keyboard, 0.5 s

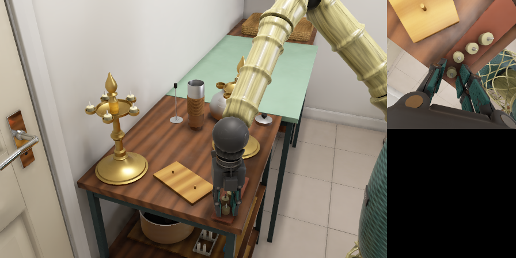R 91 692 708, 0 100 1, 100 -1 7, 32. Camera 727, 0 53 85, 100 0 0

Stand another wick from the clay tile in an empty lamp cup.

> x15
